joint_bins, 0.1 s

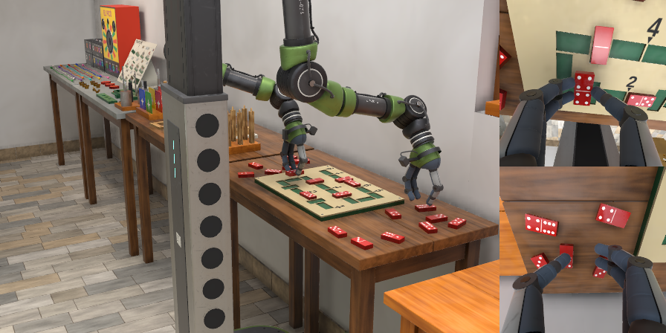R joints -1 -3 80 -40 -74 -89, 438 -280 863, 0 2 -100, -19 98 2, 36, tips 0 -27 145, 12 26 147, -12 26 147. L joints -22 -31 102 41 -57 101, 230 96 865, 0 1 -100, 13 -99 -1, 22, tips 0 21 145, 12 -19 147, -12 -19 147. Torso joints 834. Base. Camera -585 -1649 1452, 34 90 -29, 93 -36 -2

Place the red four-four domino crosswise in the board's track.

131 133 119 128 130 133 73 128 128 128 128 128 128 128 128 128 119 128 125 128 135 133 15 128 128 128 128 128 128 128 128 128 128 128 128 128
